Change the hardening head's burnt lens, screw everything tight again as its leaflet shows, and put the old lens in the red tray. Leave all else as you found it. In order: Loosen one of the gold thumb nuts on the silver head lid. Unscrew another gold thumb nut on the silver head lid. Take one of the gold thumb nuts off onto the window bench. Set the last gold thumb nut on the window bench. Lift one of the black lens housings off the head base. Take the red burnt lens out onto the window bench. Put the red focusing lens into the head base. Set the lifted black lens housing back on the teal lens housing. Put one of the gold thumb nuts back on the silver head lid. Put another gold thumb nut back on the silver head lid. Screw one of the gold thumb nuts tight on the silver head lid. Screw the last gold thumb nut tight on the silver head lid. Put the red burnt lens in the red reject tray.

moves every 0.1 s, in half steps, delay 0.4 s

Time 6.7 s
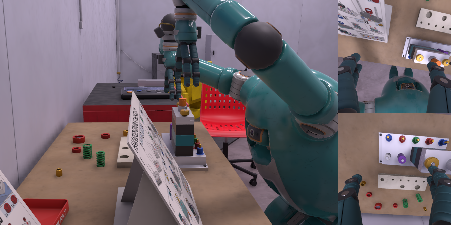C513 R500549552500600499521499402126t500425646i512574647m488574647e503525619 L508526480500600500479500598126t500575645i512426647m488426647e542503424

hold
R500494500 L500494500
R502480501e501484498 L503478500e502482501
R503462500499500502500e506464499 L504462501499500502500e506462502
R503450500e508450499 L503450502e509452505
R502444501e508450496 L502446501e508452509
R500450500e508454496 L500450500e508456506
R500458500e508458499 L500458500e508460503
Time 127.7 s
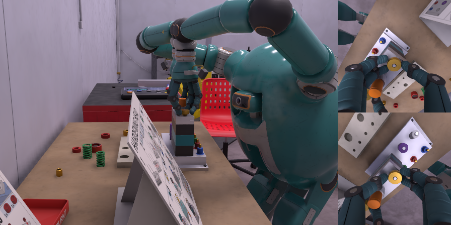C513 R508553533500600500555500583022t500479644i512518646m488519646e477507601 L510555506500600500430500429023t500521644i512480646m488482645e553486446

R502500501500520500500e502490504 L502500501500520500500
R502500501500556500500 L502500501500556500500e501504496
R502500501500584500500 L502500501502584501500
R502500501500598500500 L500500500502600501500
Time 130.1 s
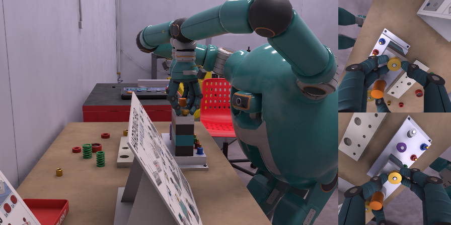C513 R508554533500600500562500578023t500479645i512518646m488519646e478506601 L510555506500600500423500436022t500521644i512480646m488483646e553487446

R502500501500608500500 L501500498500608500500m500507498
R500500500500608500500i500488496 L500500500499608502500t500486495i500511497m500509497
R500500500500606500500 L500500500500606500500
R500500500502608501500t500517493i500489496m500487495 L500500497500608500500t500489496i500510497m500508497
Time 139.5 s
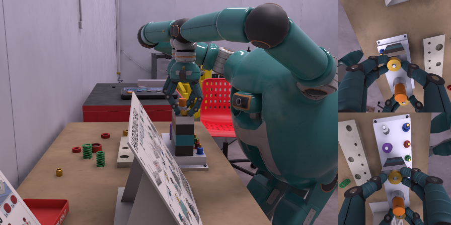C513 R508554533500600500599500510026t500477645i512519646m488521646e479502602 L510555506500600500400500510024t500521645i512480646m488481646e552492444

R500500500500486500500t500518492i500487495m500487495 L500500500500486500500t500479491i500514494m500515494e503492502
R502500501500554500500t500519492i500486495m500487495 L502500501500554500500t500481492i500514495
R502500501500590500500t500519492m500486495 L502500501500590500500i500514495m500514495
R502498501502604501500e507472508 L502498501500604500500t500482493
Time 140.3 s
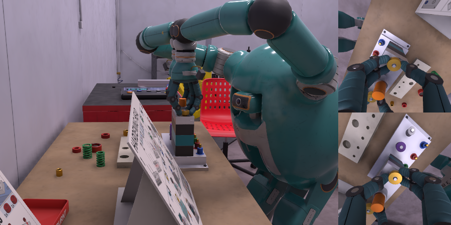C513 R508554533500600500579500561018t500482644i512516645m488517645e478506601 L510555506500600500411500455017t500518644i512483646m488484645e553489445

R500500500501598498500t500505498i500497499m500497499e509478502 L500500500500600500500t500496499i500503499m500503499
R500498500500580500500t500499500i500501500m500501500 L500500500502580501500t500501500i500499500m500499500
R500500500500514500500t500498500i500502500m500501500 L500500497500514500500t500502500i500499500m500498500
R498500499500446500500 L497500498500446500500m500498500e508480503
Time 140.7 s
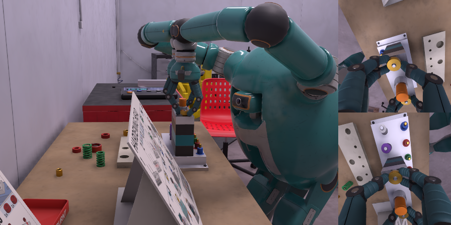C513 R508554533500600500599500484018t500482644i512516645m488517645e479501603 L510555506500600500406500535018t500518644i512483646m488484646e551493444

R498500499500410500500 L498500499500410500500
R500500497500396500500i500501500 L500500500500396500500
R500502500500394500500e492520497 L500502500498394499500
R500500500498394499500 L500500500498394499500
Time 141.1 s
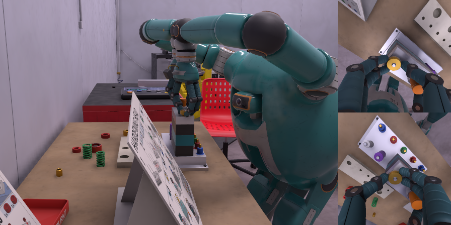C513 R508554533500600500580500440022t500479645i512517646m488519646e480498603 L511555506500600500433500574022t500521645i512480646m488483646e550497443

R500500500500392500500 L500500500500392500500
R500500497500394500500t500499501i500499501m500498501e495520491 L501500498500392500500t500501500i500499500m500499500
R501500498500400500500t500506498i500496499m500496499 L501500498498400499500t500493498i500505499m500505499
R500500500500414500500t500514495i500490497m500489497 L500500500500414500500t500485495i500511497m500511497
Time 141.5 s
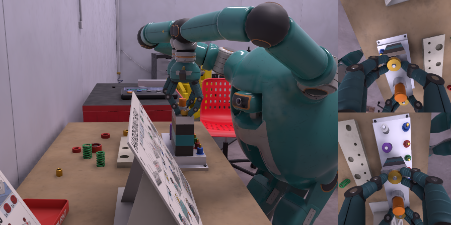C513 R508554533500600500599500510024t500479645i512519646m488519646e479502602 L510555506500600500400500510023t500521645i512480646m488481646e551492444

R499500502500450500500t500520491i500485494m500485494 L500500500500450500500t500479492i500516495m500515495
R500500500500482500500t500519492i500487495 Lt500484494i500512496m500511496
Rt500519492i500487495m500485494 L502500501500498500500t500486495i500510497m500509497
Lm500510497
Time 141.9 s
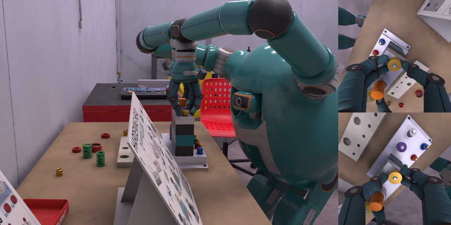C513 R508554533500600500562500578023t500479645i512518646m488518646e477507601 L510555506500600500424500435023t500521645i512481646m488482646e553487446

Rt500522490i500484494m500482493 Lt500482492i500514495m500513495
Rt500530484i500477490m500475489 Lt500473486i500521491m500520491
R500498503500504500500t500531483i500476489m500474488 L502500501500502500500t500472486m500520491
R502498501500516500500t500532482 L502500501500516500500i500521491m500520491e503496500
R502498501500532500500e502486507 L502500501500534500500
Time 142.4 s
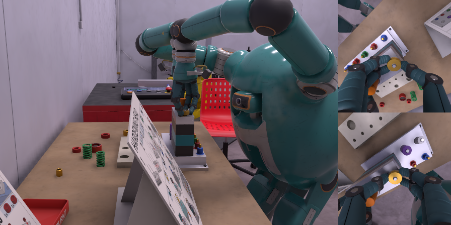C513 R508554533500600500543500590018t500481644i512516645m488517646e477509600 L510555506500600500440500420018t500519645i512483646m488484646e554486446

R502498501500550500500 L503500500500550500500
R502498501500562500500 L503500500500560500500
R503498500500564500500t500531483i500479490m500475488 L502500497500566500500
R505498497500564500500t500530484i500482492 L504500495500564500500t500474487m500515494
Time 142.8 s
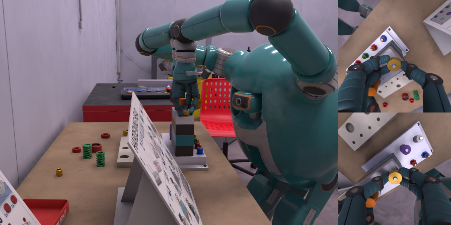C513 R508554533500600500550500586017t500482644i512515645m488516646e477508600 L510555506500600500434500425017t500518644i512483646m488485645e554486446

R504498495500550500500 L505500494500550500500t500476489i500521492m500512495
R501500498500498500500t500529485i500484493 L501500498500498500500i500521491
Li500522491
Lm500510496
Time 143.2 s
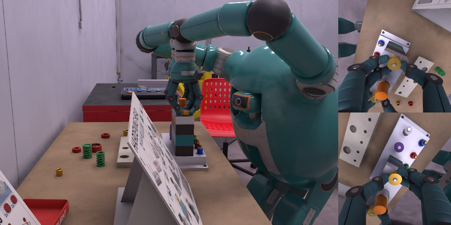C513 R508554533500600500583500556016t500482644i512512645m488517646e478506601 L510555506500600500408500461015t500518644i512482646m488488645e553489445

hold
hold
L506500492t500479490i500520492
Rt500527486i500484493m500475488 L506502489t500490496i500509497m500505498
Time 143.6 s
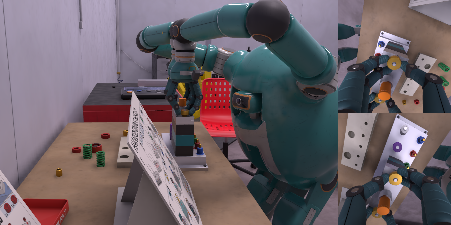C513 R508554533500600501585500552016t500482644i512513645m488518646e478506601 L510555507500600501406500465015t500518644i512482646m488488645e552490445

Rt500525488i500486494m500477490 L506502489t500501500i500499500m500499500
Rt500519492i500491496m500481492 L506500489497494500500
Rt500518493i500492497m500482493 L506500489497468500500t500501500i500498500m500498500
Rt500520491i500491496m500481492 L505502491498440499500t500499500i500499500m500500499
Ri500492497 L502502494500428500500t500502499i500497500m500498499
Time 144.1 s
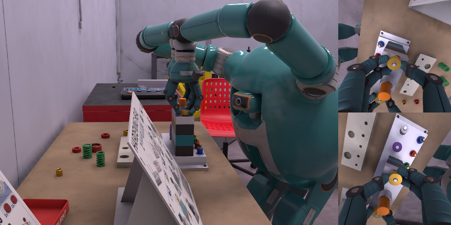C513 R508554533500600500585500552016t500482644i512513645m488518646e478506601 L510555506500600501406500465017t500519645i512481646m488488645e552490444

Rt500520491i500490496m500481492 L501502496500430500500m500499499e508482506
Rt500522489i500488495m500479491 L500502497500456500500
Ri500488495 L498502499500484500500m500502499
Ri500489495 Lt500499500i500497501m500503499
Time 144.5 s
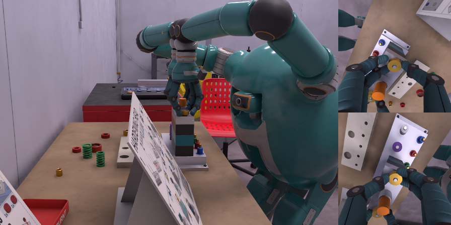C513 R508554533500600501585500552014t500484644i512512644m488516646e478506601 L511555505500600500421500439022t500521645i512480646m488484646e553489445

Lm500504499
R502500497500502500500 Lt500499501i500501501m500498501
R502500497500514500500 Lt500498501i500503501
R504500495500530500500t500524488i500487494m500477489 L499502502t500498501
